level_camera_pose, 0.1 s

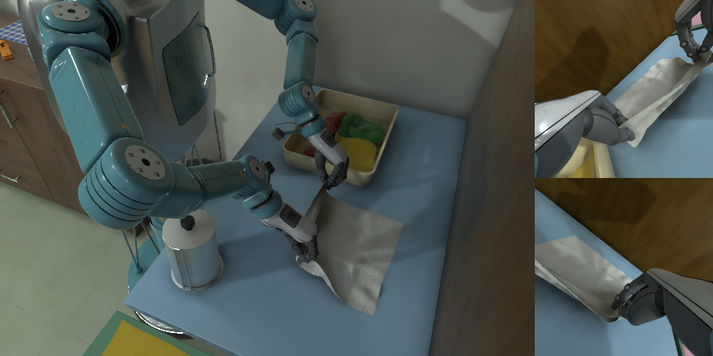R 71 725 523, 10 99 2, 86 -8 -50, 0, tips 12 47 122, 26 46 123, 3 55 126. L 152 721 723, 2 99 -12, -83 9 54, 0, tips 15 -40 125, 22 -49 125, 8 -49 127. Base. Camera 1582, 0 70 72, 100 0 0
R518681381510599502586492450000t500500500i500500500m500500500 L538680431502599488417509554000t500500500i500500500m500500500 B500500500

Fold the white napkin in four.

R514684382508600502585495448000t506520490i494491495m501488494 L534684433501600490416506553000t504468485i497520489m497512493
